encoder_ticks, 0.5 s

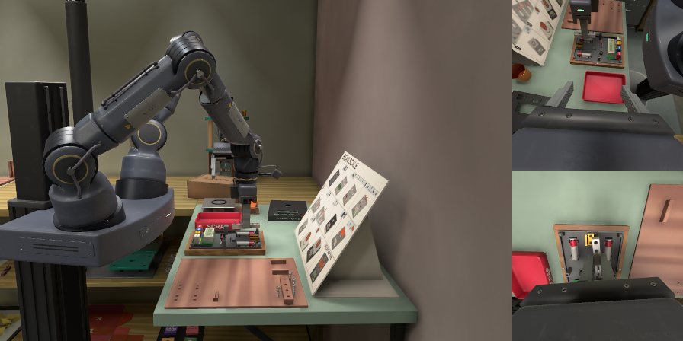R joints -29 60 13 93 -38 48 51, 401 91 66, 0 0 -100, 31 -95 0, 11. L joints 29 16 -25 118 30 66 -151, 296 318 159, 14 -69 -71, -98 -20 0, 90. Torso joints 567. Base. Camera 617 -1022 443, -16 97 -19, 99 17 1
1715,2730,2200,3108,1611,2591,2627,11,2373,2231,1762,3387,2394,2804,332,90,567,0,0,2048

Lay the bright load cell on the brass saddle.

1686,2766,2178,3090,1622,2568,2704,0,2372,2230,1762,3387,2394,2804,332,90,567,0,0,2048
